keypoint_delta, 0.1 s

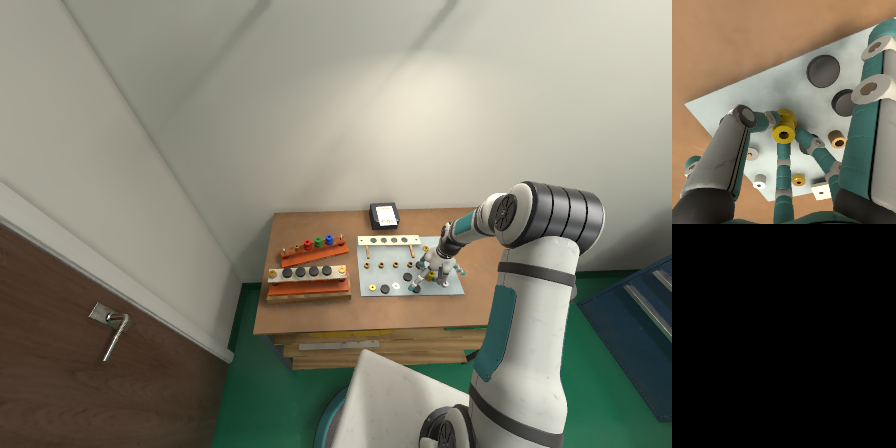R 374 844 462, 0 100 0, -28 0 96, 28, tips 0 -21 147, 113 -37 129, 13 18 147, -13 18 147, -111 -36 131. Base. Camera 1738, 0 76 65, 100 0 0

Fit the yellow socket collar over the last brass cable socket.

R500500500495500517505500484t500504499i500500500m498497499r502498500l499500499
